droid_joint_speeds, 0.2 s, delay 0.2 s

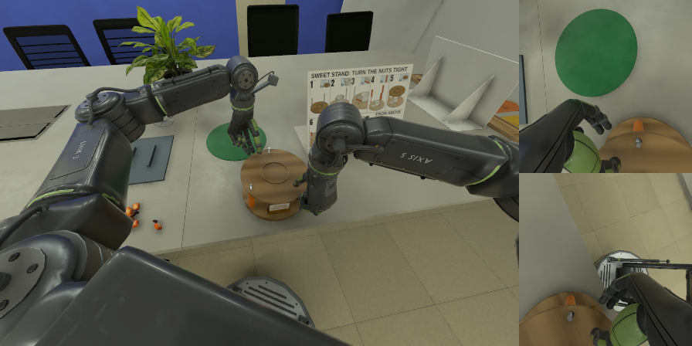R joints 92 19 -84 113 -83 95 37, 368 7 123, 29 50 -82, -45 -68 -58, 36, tips 15 21 125, 23 72 125, 6 73 125, -10 40 66, -21 40 59. L joints 89 43 -81 92 90 -101 106, 479 185 123, -35 -49 -80, -41 -68 60, 42, tips 15 -18 124, 23 -75 125, 6 -76 125, -10 -40 66, -22 -40 59. Torso joints 295. Base. Head 20 50. Camera 95 27 509, 60 22 -77, 34 -94 0

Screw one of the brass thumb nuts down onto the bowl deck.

[0.29, -0.10, 0.16, -0.17, 0.39, 0.22, 0.59, 0.62, 0.000, 0.000, 0.000, 0.000, 0.000, 0.000, 0.000, 0.000, 0.000, 0.000, 0.000, 0.000, 0.000, 0.000, 0.000, 0.13, 0.15, 0.06, -0.05, -0.01, -0.15, -0.24, 0.56, 0.000, 0.000, 0.000, 0.000, 0.000, 0.000, 0.000, 0.000, 0.000, 0.000, 0.000, 0.000, 0.000, 0.005, 0.005, 0.000, 0.000, 0.000, 0.00, 0.00, 0.00]
